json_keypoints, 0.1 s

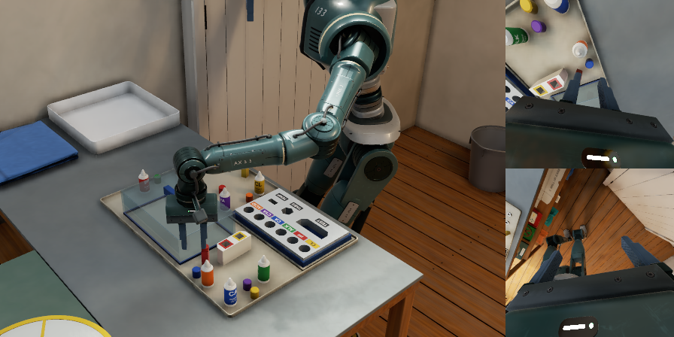R 306 -294 350, 0 0 -100, 0 -100 0, 110. L 453 598 99, 0 0 -100, 100 5 0, 32. Base. Camera 353 1710 985, -2 -85 -53, -100 3 0
{"right": {"points": [306.0, -294.1, 469.9, 306.1, -229.1, 349.9, 306.1, -359.1, 349.9]}, "left": {"points": [453.1, 598.0, 218.6, 479.4, 598.8, 98.6, 427.3, 596.2, 98.5]}, "base": [0.0, 0.0, 0.000]}

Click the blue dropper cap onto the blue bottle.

{"right": {"points": [306.2, -294.4, 469.7, 306.1, -229.4, 349.7, 306.1, -359.4, 349.7]}, "left": {"points": [451.6, 602.7, 182.3, 477.8, 606.0, 62.3, 426.0, 599.3, 62.2]}}
